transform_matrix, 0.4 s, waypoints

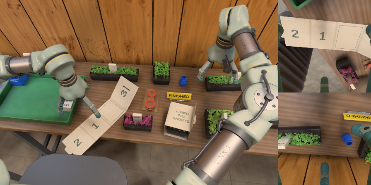R 587 -448 167, 0 0 -100, 46 89 0, 121, tips 0 -89 144, 51 29 146, -50 29 146. L 425 56 146, 0 0 -100, 100 -2 0, 142, tips 0 83 147, 71 -41 147, -71 -41 146. Base. Camera 62 -226 759, 57 9 -82, 8 -100 -5
right matrix: -0.889 0.458 0.001 0.587 0.458 0.889 0.001 -0.448 0.000 0.001 -1.000 0.167; gripper: 0.121; thumb: 0.000 -0.089 0.144; index: 0.051 0.029 0.146; middle: -0.050 0.029 0.146
left matrix: 0.017 1.000 0.000 0.425 1.000 -0.017 -0.003 0.056 -0.003 0.000 -1.000 0.146; gripper: 0.142; thumb: 0.000 0.083 0.147; index: 0.071 -0.041 0.147; middle: -0.071 -0.041 0.146
base: 0.000 0.000 0.000

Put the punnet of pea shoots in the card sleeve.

right matrix: -0.889 0.459 0.001 0.586 0.459 0.889 0.001 -0.449 0.000 0.001 -1.000 0.167; index: 0.052 0.030 0.147
left matrix: 0.017 1.000 0.001 0.424 1.000 -0.017 -0.003 0.055 -0.003 0.001 -1.000 0.146; middle: -0.071 -0.041 0.147
base: -0.028 -0.039 0.203
